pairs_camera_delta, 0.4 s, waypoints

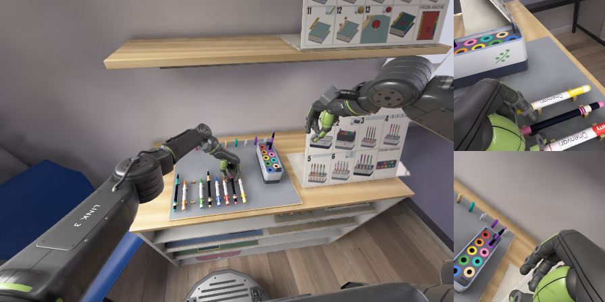R 260 -55 486, 0 69 73, -14 -72 68, 13, tips 20 24 125, 21 61 126, 5 43 114, -9 34 64, -20 35 59. L 20 116 671, 6 95 31, -99 9 -9, 3, tips 21 -32 125, 21 -63 125, 5 -37 69, -9 -34 64, -20 -36 59. Base. Camera 586, 0 -70 -72

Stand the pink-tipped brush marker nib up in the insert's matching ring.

R: position x=+1 y=+0 z=+0 grip=+1 thumb thumb_x=+0 thumb_y=+1 thumb_z=+0 index index_x=+0 index_y=+0 index_z=+0 middle middle_x=+0 middle_y=+0 middle_z=+0 ring ring_x=+0 ring_y=+0 ring_z=-1 little little_x=+1 little_y=-1 little_z=+1 | L: position x=+0 y=+0 z=+0 rotation rx=+0.2 ry=-0.1 rz=+0.1 grip=-3 thumb thumb_x=+1 thumb_y=-8 thumb_z=-1 index index_x=+0 index_y=+4 index_z=-1 middle middle_x=+0 middle_y=+0 middle_z=+0 ring ring_x=+0 ring_y=+1 ring_z=+0 little little_x=+1 little_y=+0 little_z=+1 | base forward=+0 left=+0 turn_left=+0.0
